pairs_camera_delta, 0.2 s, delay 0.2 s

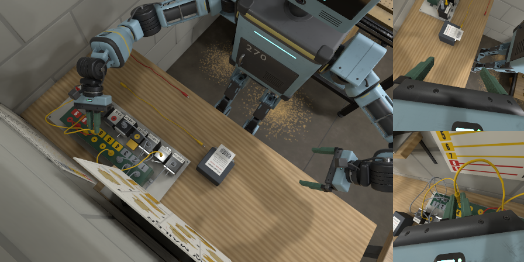R -357 -6 915, -8 95 29, -99 -11 6, 11. L 364 114 840, -58 0 81, 47 -82 33, 110. Base. Camera 1140, 7 -33 -94

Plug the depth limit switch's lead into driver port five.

R: position x=-18 y=+37 z=+84 rotation rx=-3.7 ry=-6.1 rz=+2.4 grip=-11 | L: position x=+0 y=-1 z=+0 | base forward=+0 left=+0 turn_left=+0.0
